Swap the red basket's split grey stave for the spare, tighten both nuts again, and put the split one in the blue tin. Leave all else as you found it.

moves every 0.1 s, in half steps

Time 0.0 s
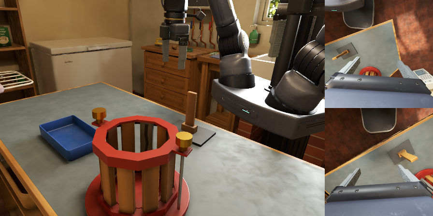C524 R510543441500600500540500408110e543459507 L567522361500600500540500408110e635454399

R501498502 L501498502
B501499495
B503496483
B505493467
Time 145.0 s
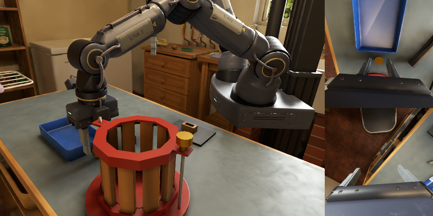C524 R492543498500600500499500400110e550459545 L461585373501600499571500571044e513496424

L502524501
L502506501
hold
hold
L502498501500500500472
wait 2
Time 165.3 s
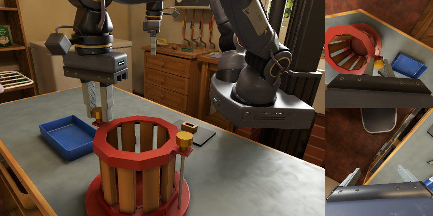C524 R492543498500600500499500400110e550459545 L470552354500600500407500538026e535481398

L503496503500442500500
L502496501500402500500
L501498502500384500500
L502500501500378500500
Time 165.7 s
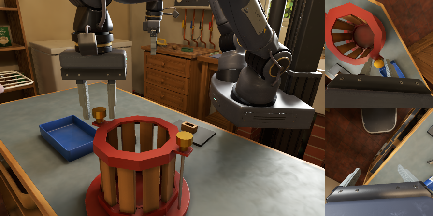C524 R492543498500600500499500400110e549459545 L470551354500600500402500479038e533481400

L502498501500378500500
L502498501500380500500e485506519
L502498501500378500500
L501498504500378500500
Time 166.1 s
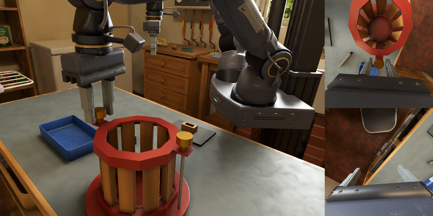C524 R492543498500600500499500400110e550459545 L470552354500600500457500410038e531482403

L502496501500380500500
L502498501500378500500
L502498501500378500500
L501498504500380500500
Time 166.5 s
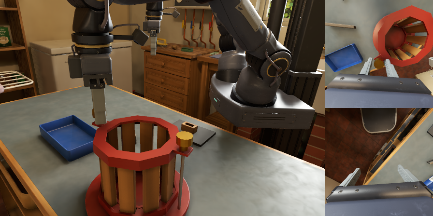C524 R492543498500600500499500400110e550459545 L470552354500600500543500410038e528482406

L502498501500378500500e484510517
L502498501500378500500
L501498504501380502500
L502496501501378502500
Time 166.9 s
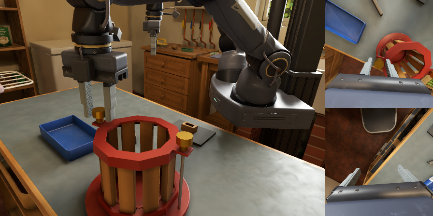C524 R492543498500600500499500400110e550459545 L470552354500600500597500478038e526484409

L502498501500380500500
L502498501500380500500e482514516
L502498501500378500500
L503496503500376500500
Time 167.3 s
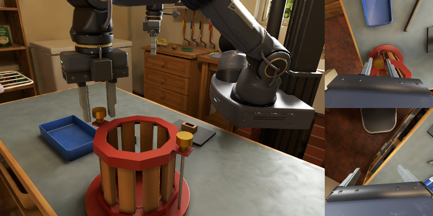C524 R492543498500600500499500400110e550459545 L470552354500600500579500561038e523486412

L502498501500376500500
L502498501500378500500
L502498501500380500500
L502498501500386500500e485516513
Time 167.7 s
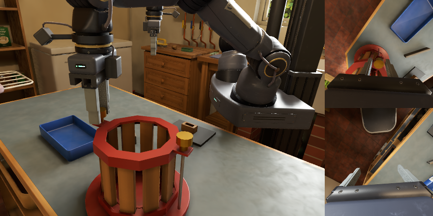C524 R492543498500600500499500400110e550459545 L470552354500600500502500600038e521488414

L502498501500426500500
L501498504
hold
hold
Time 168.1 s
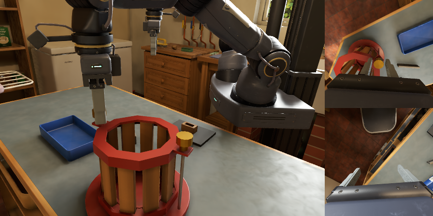C524 R492543498500600500499500400110e549459545 L470552354500600500469500595038e519489415

L502498501498506501478
L502498501498518501500
L502498501500558500500
L502498501500598500500
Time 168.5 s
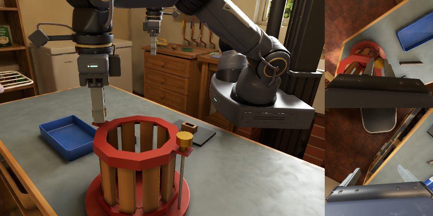C524 R492543498500600500499500400110e549459545 L470552354500600500489500599026e520488415

L502498501500616500500
L502498501500620500500
L503498503500622500500e509494489
L501498504500620500500
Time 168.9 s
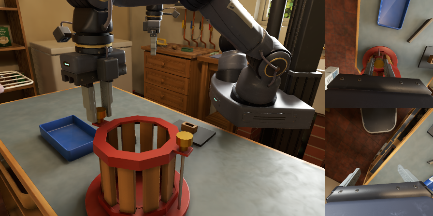C524 R492543498500600500499500400110e549459545 L470552353500600500570500572026e523486412

L501498504500618500500
L503498503500622500500
L503498503500622500500
L503498503500622500500
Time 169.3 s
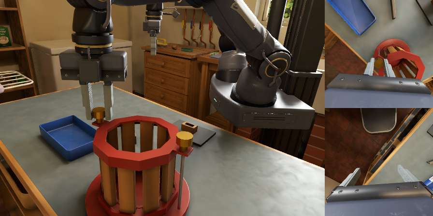C524 R492543498500600500499500400110e550459545 L470552353500600500600500492026e526484409

L503498503500620500500e507498489
L503498503500622500500
L503498503500620500500
L503498503500622500500
